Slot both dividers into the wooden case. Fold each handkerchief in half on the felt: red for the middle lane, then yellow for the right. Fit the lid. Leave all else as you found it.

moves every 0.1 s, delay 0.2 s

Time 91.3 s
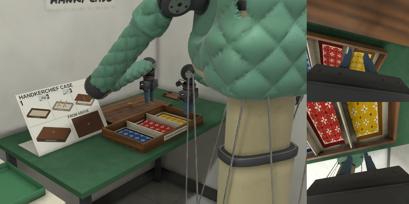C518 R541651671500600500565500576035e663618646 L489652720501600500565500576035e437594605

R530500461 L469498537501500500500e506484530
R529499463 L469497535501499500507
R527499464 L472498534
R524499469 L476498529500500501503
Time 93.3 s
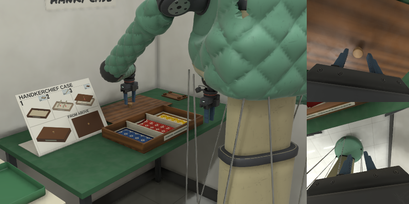C518 R564652642500600500565500576035e688614630 L458668757500600500565500576056e450583633

L500503499
L500499499e505495509
L500498499500500500460
L500498499500500500460
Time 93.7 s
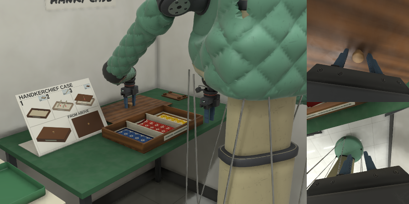C518 R564651642500600500565500576035e688614630 L458672757499600500566500575056e452584634

L500499499500500500460
L500498499500500500460
L500498498500500500490
L500498498500500500490
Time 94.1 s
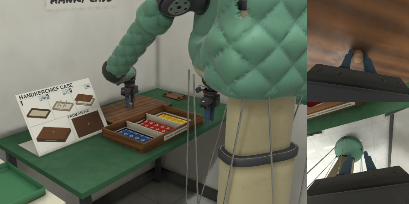C518 R564651642500600500565500576035e688614630 L458672757499600500566500575031e452583634

L500498498500500500490
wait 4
L500486499
L500472498
L502457498
L507449494
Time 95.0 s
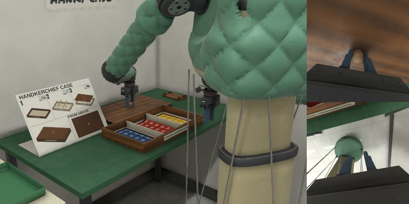C518 R564652642500600500565500576035e688614630 L458670757499600500565501576031e451584634

L519457485
L530469476e490504486
L539484469e494510484
L540491468e498512484
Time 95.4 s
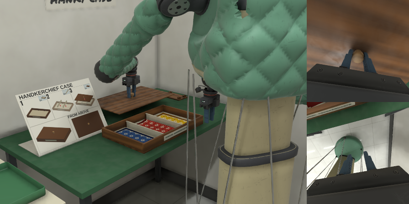C518 R564651642500600500565500576035e688614630 L463654753499600500565501576031e444582629

L542496466e502515483
L542496466e503514484
L542496466e504514485
L542496465e504514485
